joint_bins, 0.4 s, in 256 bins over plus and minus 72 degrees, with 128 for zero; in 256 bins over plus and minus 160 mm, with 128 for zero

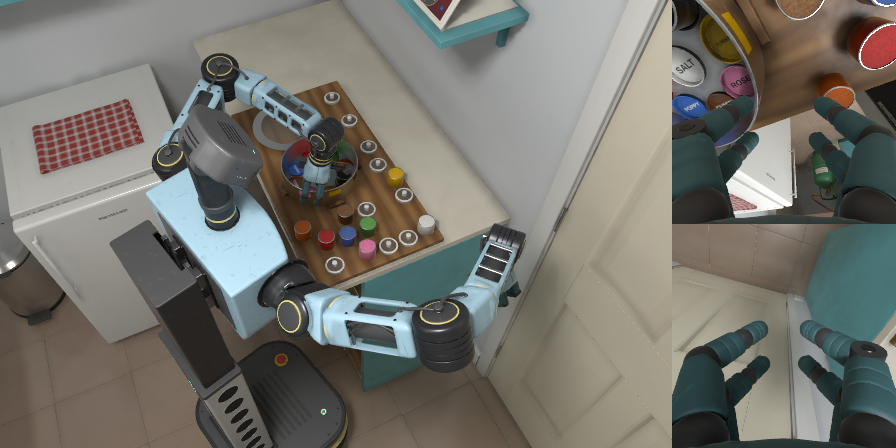R joints -35 122 21 101 -69 63 113, 482 -379 149, 10 0 -99, 0 100 0, 26, tips 19 -21 131, 19 21 131, -19 21 131, -19 -21 131. L joints 100 41 -104 118 -80 92 -58, 362 146 126, -16 17 -97, -69 -73 -1, 51, tips 19 33 131, 19 -34 132, -19 -32 131, -19 32 131. Torso joints 752. Base. Camera -180 -681 1337, 35 47 -81, 77 -64 -4

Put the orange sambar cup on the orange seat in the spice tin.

128 128 128 128 128 128 128 60 128 128 128 128 128 128 128 128 128 128 128 128 125 122 125 138 132 123 154 116 128 128 128 128 128 128 128 128 128 128 128 128 129 128 128 128
